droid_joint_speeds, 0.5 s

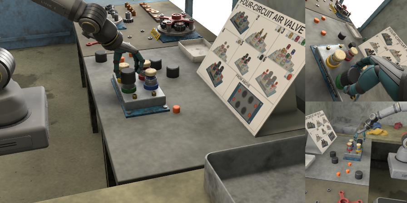R joints 7 -5 -8 125 34 34 -58, 441 -35 103, -1 -1 -100, 95 32 -2, 55, tips 13 6 105, 20 73 106, 6 73 105. Torso joints 509. Base. Camera 253 -1029 562, 22 84 -49, 96 -27 -2

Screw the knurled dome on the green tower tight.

[0.13, 0.75, -0.02, -0.92, -0.04, 1.45, -1.66, 0.32, 0.000, 0.000, 0.000, 0.000, 0.000, 0.000, 0.000, 0.000, 0.000, 0.000, 0.000, 0.000, 0.000]
